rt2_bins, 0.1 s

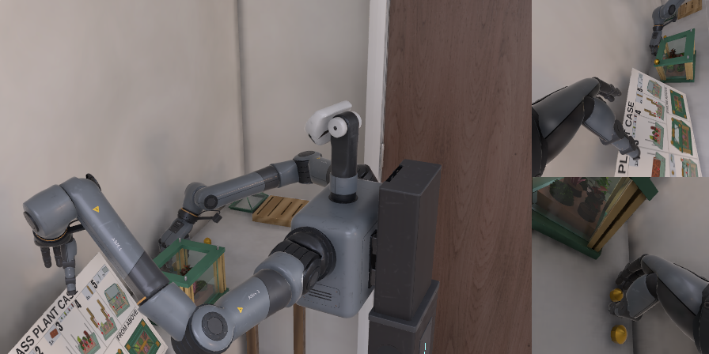R 607 -55 19, 10 -3 -99, 25 97 0, 36, tips 17 21 123, 26 73 124, 6 73 124, -13 40 66. L 450 499 334, 1 -1 -100, -76 64 -1, 96, tips 17 13 122, 29 -106 123, 6 -107 125, -18 -107 121. Camera -452 1289 1015, 44 -81 -39, -88 -47 -3

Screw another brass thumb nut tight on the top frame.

0 128 128 128 128 128 128 160 128 129 128 128 127 128 128 127 128 128 128 128 128 128 128 128 128 128 0 128 128 128 128 128 128 128 128 128 128 128 128
